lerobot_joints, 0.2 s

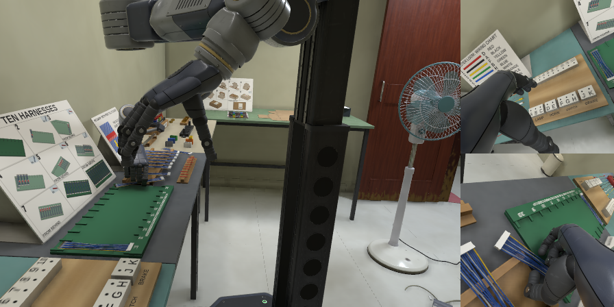R joints 59 50 -103 74 93 -67 -93, 392 -173 2, 0 0 -100, -25 97 0, 16, tips 17 25 106, 17 69 108, 6 44 74, -10 40 66, -22 39 60. L joints -5 85 91 131 -54 -113 -118, 302 380 274, 0 0 -100, -100 0 0, 96, tips 15 12 123, 21 -106 124, 4 -106 125, -13 -107 122, -28 -104 102. Torso joints 656. Base. Camera 308 833 411, -19 -94 -28, -98 19 4
{"right_j1.pos": 58.7, "right_j2.pos": 50.2, "right_j3.pos": -103.0, "right_j4.pos": 73.5, "right_j5.pos": 92.7, "right_j6.pos": -66.8, "right_j7.pos": -93.4, "right_grip.pos": 17, "right_thumb_x.pos": 17.4, "right_thumb_y.pos": 25.0, "right_thumb_z.pos": 106.2, "right_index_x.pos": 17.0, "right_index_y.pos": 68.7, "right_index_z.pos": 108.2, "right_middle_x.pos": 6.2, "right_middle_y.pos": 43.5, "right_middle_z.pos": 73.7, "right_ring_x.pos": -10.1, "right_ring_y.pos": 40.0, "right_ring_z.pos": 65.9, "right_little_x.pos": -21.7, "right_little_y.pos": 39.0, "right_little_z.pos": 59.5, "left_j1.pos": -5.2, "left_j2.pos": 85.1, "left_j3.pos": 90.6, "left_j4.pos": 130.7, "left_j5.pos": -53.7, "left_j6.pos": -112.7, "left_j7.pos": -118.1, "left_grip.pos": 100, "left_thumb_x.pos": 15.0, "left_thumb_y.pos": 12.0, "left_thumb_z.pos": 123.1, "left_index_x.pos": 21.1, "left_index_y.pos": -105.7, "left_index_z.pos": 124.2, "left_middle_x.pos": 4.0, "left_middle_y.pos": -106.2, "left_middle_z.pos": 125.3, "left_ring_x.pos": -12.5, "left_ring_y.pos": -106.9, "left_ring_z.pos": 121.5, "left_little_x.pos": -28.1, "left_little_y.pos": -104.4, "left_little_z.pos": 102.2, "t1.pos": 656.3, "forward.pos": 0.0, "left.pos": 0.0, "turn_left.pos": 0.0}

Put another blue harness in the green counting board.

{"right_j1.pos": 58.5, "right_j2.pos": 50.2, "right_j3.pos": -102.9, "right_j4.pos": 73.4, "right_j5.pos": 92.7, "right_j6.pos": -66.8, "right_j7.pos": -93.3, "right_grip.pos": 9, "right_thumb_x.pos": 17.4, "right_thumb_y.pos": 29.8, "right_thumb_z.pos": 106.2, "right_index_x.pos": 17.9, "right_index_y.pos": 62.8, "right_index_z.pos": 107.2, "right_middle_x.pos": 6.2, "right_middle_y.pos": 43.6, "right_middle_z.pos": 73.8, "right_ring_x.pos": -10.1, "right_ring_y.pos": 40.0, "right_ring_z.pos": 66.0, "right_little_x.pos": -21.6, "right_little_y.pos": 39.3, "right_little_z.pos": 59.3, "left_j1.pos": -5.3, "left_j2.pos": 85.1, "left_j3.pos": 90.6, "left_j4.pos": 130.7, "left_j5.pos": -53.7, "left_j6.pos": -112.7, "left_j7.pos": -118.0, "left_grip.pos": 100, "left_thumb_x.pos": 15.0, "left_thumb_y.pos": 12.0, "left_thumb_z.pos": 123.1, "left_index_x.pos": 21.1, "left_index_y.pos": -105.7, "left_index_z.pos": 124.2, "left_middle_x.pos": 4.0, "left_middle_y.pos": -106.2, "left_middle_z.pos": 125.3, "left_ring_x.pos": -12.5, "left_ring_y.pos": -106.9, "left_ring_z.pos": 121.5, "left_little_x.pos": -28.1, "left_little_y.pos": -104.4, "left_little_z.pos": 102.2, "t1.pos": 656.3, "forward.pos": -0.3, "left.pos": -0.1, "turn_left.pos": 0.0}
